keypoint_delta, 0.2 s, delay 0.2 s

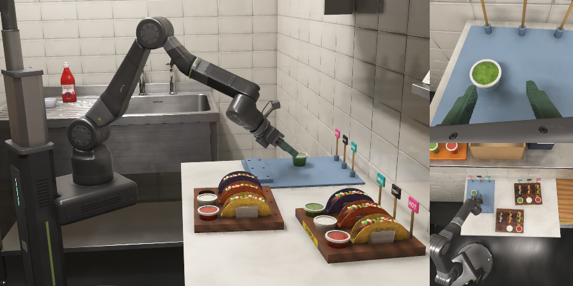R 235 488 1640, 72 66 21, 28 0 -96, 67. Base. Camera 561, -1 27 96, 100 2 0

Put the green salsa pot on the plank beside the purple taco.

R526507533498499503502499504 B500500500
